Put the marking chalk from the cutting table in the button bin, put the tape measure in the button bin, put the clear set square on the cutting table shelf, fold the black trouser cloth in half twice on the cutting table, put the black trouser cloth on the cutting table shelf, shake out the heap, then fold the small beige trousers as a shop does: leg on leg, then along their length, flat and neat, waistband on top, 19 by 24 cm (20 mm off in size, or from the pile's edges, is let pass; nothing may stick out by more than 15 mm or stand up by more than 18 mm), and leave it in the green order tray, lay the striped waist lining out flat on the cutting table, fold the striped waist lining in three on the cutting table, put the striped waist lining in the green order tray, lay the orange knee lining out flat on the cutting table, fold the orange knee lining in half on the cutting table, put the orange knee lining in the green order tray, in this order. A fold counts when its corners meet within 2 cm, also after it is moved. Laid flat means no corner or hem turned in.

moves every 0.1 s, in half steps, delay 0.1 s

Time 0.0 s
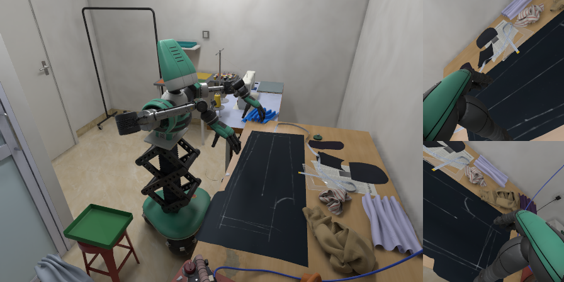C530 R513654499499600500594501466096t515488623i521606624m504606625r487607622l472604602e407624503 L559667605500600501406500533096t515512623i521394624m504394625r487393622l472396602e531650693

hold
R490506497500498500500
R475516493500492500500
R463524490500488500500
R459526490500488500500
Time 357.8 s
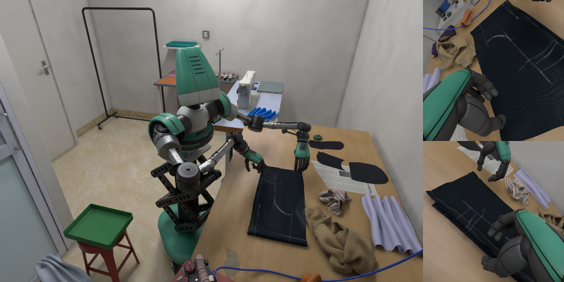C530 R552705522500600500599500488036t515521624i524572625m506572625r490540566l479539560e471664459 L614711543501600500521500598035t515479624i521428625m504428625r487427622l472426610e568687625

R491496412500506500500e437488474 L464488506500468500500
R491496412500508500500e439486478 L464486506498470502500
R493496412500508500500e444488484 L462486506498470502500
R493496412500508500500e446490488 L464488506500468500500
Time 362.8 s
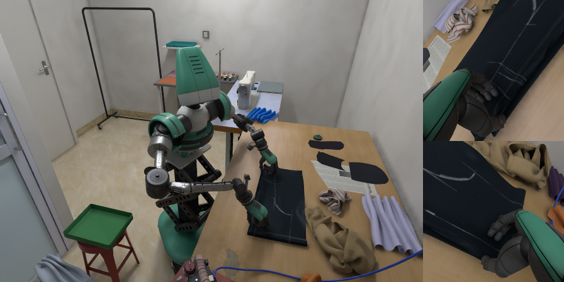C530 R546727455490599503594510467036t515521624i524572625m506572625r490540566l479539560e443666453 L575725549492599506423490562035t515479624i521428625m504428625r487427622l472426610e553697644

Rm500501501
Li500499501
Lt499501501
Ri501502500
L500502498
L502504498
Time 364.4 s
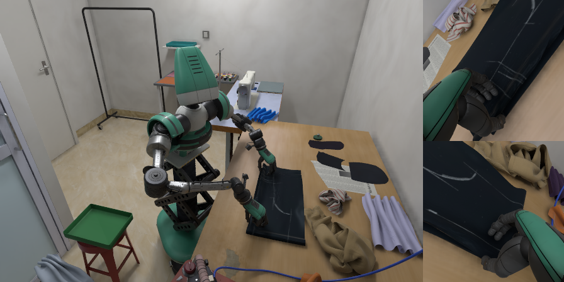C530 R543727458491600503594510467038t515521624i524574625m506574625r490540566l479539560e440666455 L571726552492600506423490562037t515479624i521427625m504427625r487427622l472426610e550697647

Lm499500500 B445508499
R494504505i500499500 Li500501500m499501500 B440509499
Ri500498500 B437509500
Rm500499500 B437509500
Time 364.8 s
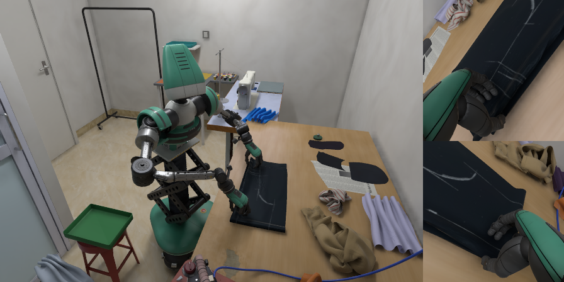C530 R525727476491600503594510467038t515521624i524574626m506574626r490540566l479539560e424666471 L554726570493600506423490563037t515479624i521426625m504427625r487427622l472426610e535697663

Ri500498500 B440509499
Rm500499500 B447508499
B456507500
Rm500499500 Li500501500 B467505500
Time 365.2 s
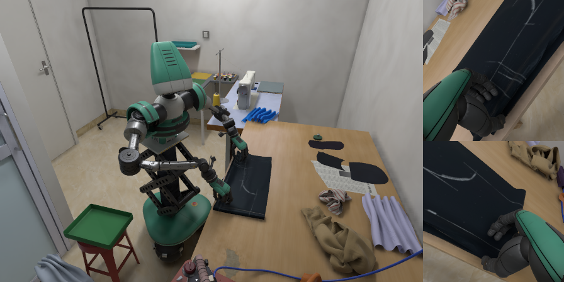C530 R506727494491600503594510467037t515521624i524573626m506573626r490540566l479539560e406666490 L536726588493600506423490563036t515479624i521427625m503427625r487427622l472426610e517697681

Lm501501500 B479503500
Ri500499499
Li500501500
Li500501501
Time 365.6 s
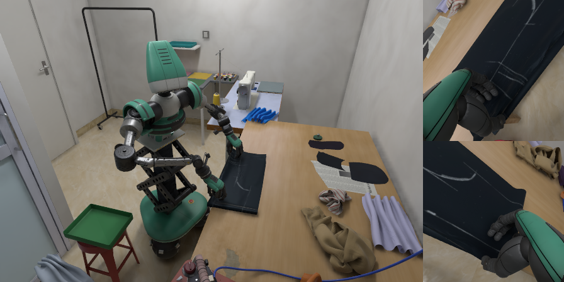C530 R501727499491600503594510467036t515521624i524572625m506572626r490540566l479539560e399666497 L531726593493600506423490563036t515479624i521428625m504428625r487427622l472426610e510697688

hold
Li500497501
Ri500502501m500503500
Li500497501m500498501
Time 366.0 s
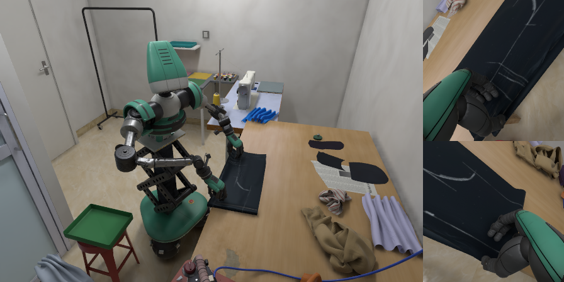C530 R502727499490599503594510467035t515521624i524571625m506571625r490540566l479539560e399666497 L531726593492600506423490563034t515479624i521430626m504429625r487427622l472426610e510697688

Rm500502500 Li500497501
Rm500502501 Li500496501m499498501
Ri500502501 Li501496500
R502500500m501502501 L502500500500500500500i501495500
R500500500 L500500500
R496502500 L496500500
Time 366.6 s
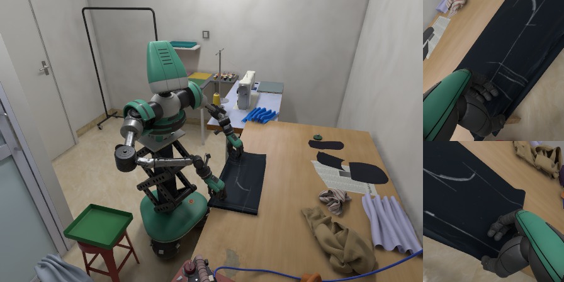C530 R502727499490599503594510467036t515521624i524572626m507573625r490540566l479539560e399666497 L531725593493600506423490563036t515479624i521427626m504428626r487427622l472426610e510697688

R490502503 L490500503
R486502503i500502500 L484502504i500499500m500499500
R482502504m499500500 L483502506i499500499
R483502506 L483502506
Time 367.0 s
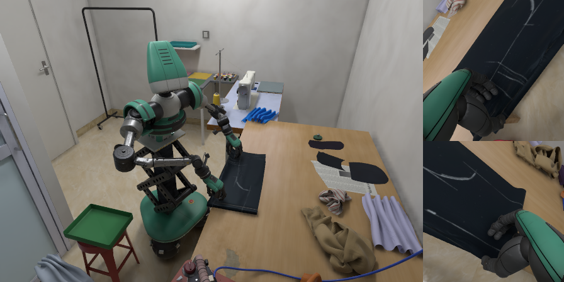C530 R500727499491600503594510467038t515521624i524574626m507574626r490540566l479539560e398666497 L529726593493600506423491563038t515479624i521425626m503426626r487427622l472426610e509697689

R485502506i500499499m499499500 L486500505m501501499
R488502503 L488500503i500501500
R492502503m500498500 L492500501i500502500m501502499
Ri501499500 Lm500501500
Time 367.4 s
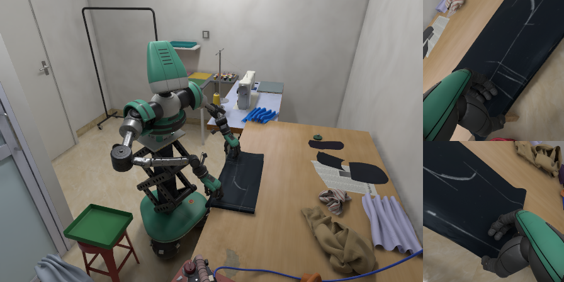C530 R497727500491599503594510467038t515521624i524574625m506574625r490540566l479539560e395666497 L526726595493600506423490563037t515479624i521426625m504427625r487427622l472426610e509697690

L500500500i500502500
Ri500499500
Ri500499500 L500500500
R500502500500500500500t500498500i500501500m500501500 Li501501500
R496492500497500494500t500493500i500508500m500508500 L498490500495498494500
R494480501496500484500t500487500i500515500m500516500 L494478503491496487500
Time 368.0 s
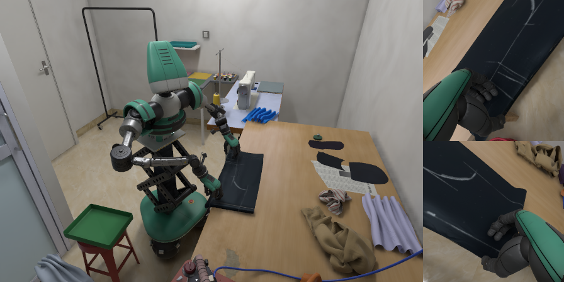C530 R497727501491600503594510467037t515521624i524573625m506573625r490540566l479539560e394666497 L526726595492600506423490563036t515479624i521427625m504428625r487427622l472426610e508697690

R492470501494500479500t500485500i500518500m500519499 L492472505488496483500
R490468503494500479500i500510500m500511500 L492474503488496483500i499500500
R494478505494500485500m500503500 L496482500
R498492502 L500492500498500496500
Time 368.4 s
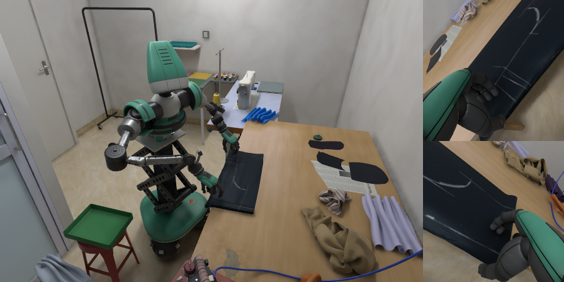C530 R496722501504600499594496467070t515506624i524590625m506591625r490540566l479539560e387664497 L525721595503600498421503561036t515479624i522428625m504428625r487427622l472426610e507695694

hold
hold
hold
R500498500 Li500499500
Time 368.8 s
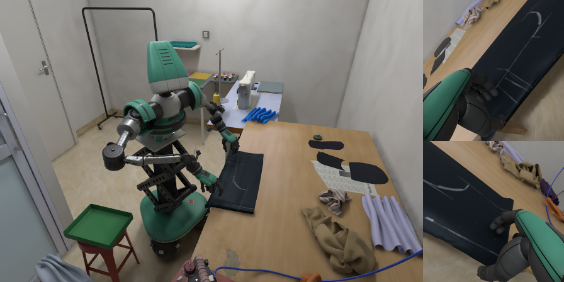C530 R496721501506600498594493467071t515504624i524590625m506590625r490540566l479539560e386664497 L525720595505600497421506561036t515479624i521428625m504428625r487427622l472426610e507695694

Lt500506502i501492502m500496501r500504498
Lt500518502i501484502m500486502r501518489l502510497
Lt500526500i502473500m501475501r502532469l506529484
Lt500527497i502475497m502472499r503528452l507535465
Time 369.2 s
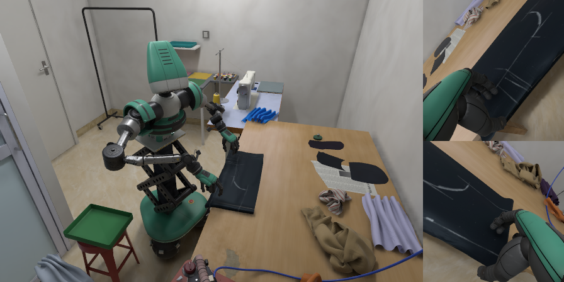C530 R496721501506600498594493467071t515504624i524590625m506590625r490540566l479539560e386664497 L525720595505600497421505561042t515482625i521423626m504425626r487429621l472426610e507695694

Lm502479498r502515459l504523457
Li501493498r501502475l501507468
Lr500499492l500500486
Lr500499497l501500498
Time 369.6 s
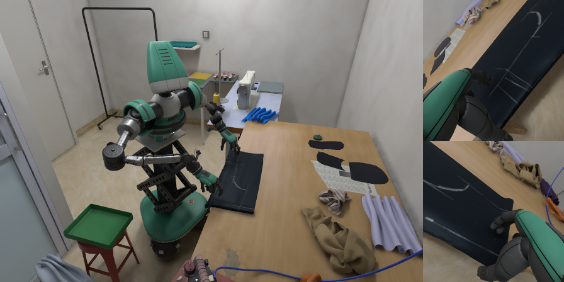C530 R496721501506600498594493467071t515504624i524590625m506590625r490540566l479539560e386664497 L525720595505600497421505561096t515511623i523395624m506394625r490461569l479462565e507695694

Ll500500498
Lr500500499l500500498
Ll500500498
Ll500500498
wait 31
Re498518504
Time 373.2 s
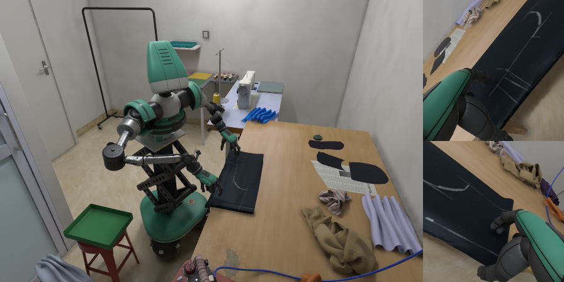C530 R496721501506600498594493467071t515504624i524590625m506590625r490540566l479539560e386664497 L525720595505600497421505561096t515512623i523394624m506394625r490460566l478461560e507695694

Re497534508
Re495538511
R500500498e495540513
Re495542513
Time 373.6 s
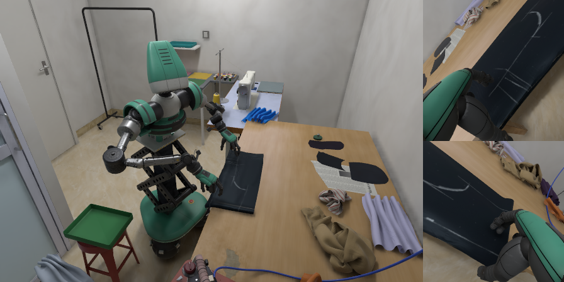C530 R496721501506600498594493467071t515504624i524590625m506590625r490540566l479539560e385669498 L525720595505600497421505561096t515512623i523394624m506394625r490460566l478461560e507695694

Re498546516
R500498500e498548518 L500500500
Re500550522
R498500500e503554526
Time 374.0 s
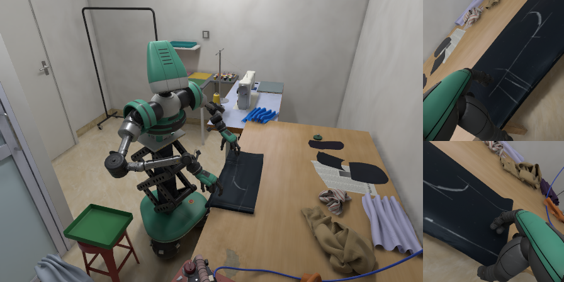C530 R496721501506600498594493467071t515504624i524590625m506590625r490540566l479539560e385679502 L525720595505600497421505561096t515512623i523394624m506394625r490460566l478461560e507695694

R500500498e505554528
R500500498e505542524
Re503520512
hold
